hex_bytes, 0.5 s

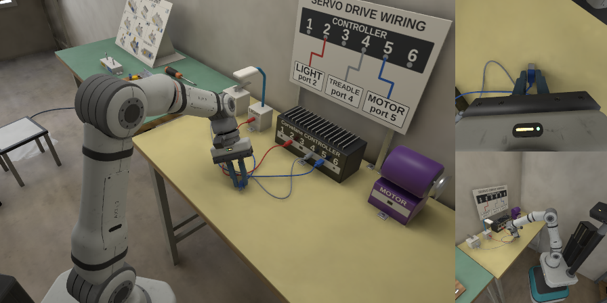R 29 660 673, 26 87 -42, -95 30 5, 18. Base. Camera 681, -1 63 78, 100 1 0

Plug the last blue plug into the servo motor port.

7E278F84C4D98036EBD66800800800
